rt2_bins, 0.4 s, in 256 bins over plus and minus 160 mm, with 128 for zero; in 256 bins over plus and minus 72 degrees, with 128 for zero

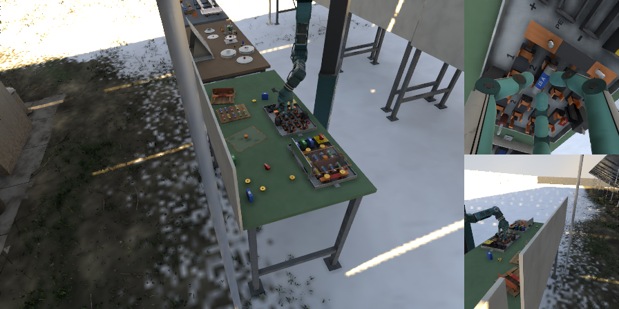R 71 353 907, 0 0 -100, -79 -62 0, 26, tips 0 -21 153, 19 11 152, -19 11 153. Base. Camera -262 1710 1890, 35 -64 -69, -91 -40 -9

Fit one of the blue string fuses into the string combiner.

0 131 131 124 128 128 128 209 128 128 128 128 128 128 128 128 128 128 128 128
